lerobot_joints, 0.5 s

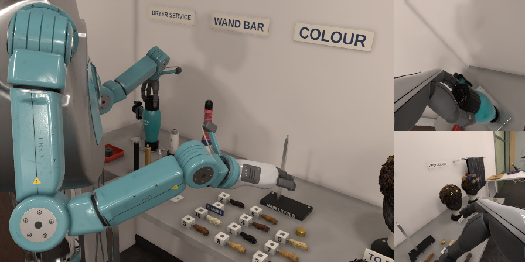R joints -5 21 9 119 36 -48 54, 478 -265 1037, 48 69 -55, 83 -55 4, 96, tips 15 -12 123, 21 106 124, 4 106 125. L joints 19 13 27 98 -32 -103 61, 368 548 967, 1 0 -100, 20 -98 1, 69, tips 15 -4 125, 21 -89 126, 4 -89 125. Torso joints 429. Base. Camera 98 -969 1447, 28 89 -36, 96 -28 5
{"right_j1.pos": -5.5, "right_j2.pos": 20.5, "right_j3.pos": 8.7, "right_j4.pos": 119.5, "right_j5.pos": 36.2, "right_j6.pos": -47.8, "right_j7.pos": 53.6, "right_grip.pos": 100, "right_thumb_x.pos": 15.0, "right_thumb_y.pos": -12.0, "right_thumb_z.pos": 123.1, "right_index_x.pos": 21.2, "right_index_y.pos": 105.6, "right_index_z.pos": 124.3, "right_middle_x.pos": 4.0, "right_middle_y.pos": 106.3, "right_middle_z.pos": 125.3, "left_j1.pos": 19.2, "left_j2.pos": 13.0, "left_j3.pos": 27.2, "left_j4.pos": 97.7, "left_j5.pos": -31.8, "left_j6.pos": -103.2, "left_j7.pos": 61.0, "left_grip.pos": 72, "left_thumb_x.pos": 14.9, "left_thumb_y.pos": -4.3, "left_thumb_z.pos": 124.6, "left_index_x.pos": 21.2, "left_index_y.pos": -88.8, "left_index_z.pos": 125.6, "left_middle_x.pos": 3.8, "left_middle_y.pos": -88.7, "left_middle_z.pos": 125.3, "t1.pos": 428.8, "forward.pos": 0.0, "left.pos": 0.0, "turn_left.pos": 0.0}

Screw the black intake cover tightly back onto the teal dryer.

{"right_j1.pos": -5.5, "right_j2.pos": 20.6, "right_j3.pos": 8.8, "right_j4.pos": 119.5, "right_j5.pos": 36.4, "right_j6.pos": -47.7, "right_j7.pos": 53.6, "right_grip.pos": 100, "right_thumb_x.pos": 15.0, "right_thumb_y.pos": -12.0, "right_thumb_z.pos": 123.1, "right_index_x.pos": 21.2, "right_index_y.pos": 105.6, "right_index_z.pos": 124.3, "right_middle_x.pos": 4.0, "right_middle_y.pos": 106.3, "right_middle_z.pos": 125.3, "left_j1.pos": 36.5, "left_j2.pos": 11.4, "left_j3.pos": 32.1, "left_j4.pos": 75.0, "left_j5.pos": -49.1, "left_j6.pos": -115.3, "left_j7.pos": 91.1, "left_grip.pos": 72, "left_thumb_x.pos": 14.6, "left_thumb_y.pos": -3.8, "left_thumb_z.pos": 124.6, "left_index_x.pos": 21.3, "left_index_y.pos": -88.4, "left_index_z.pos": 125.6, "left_middle_x.pos": 3.8, "left_middle_y.pos": -88.9, "left_middle_z.pos": 125.8, "t1.pos": 428.8, "forward.pos": -0.1, "left.pos": 0.0, "turn_left.pos": 0.0}
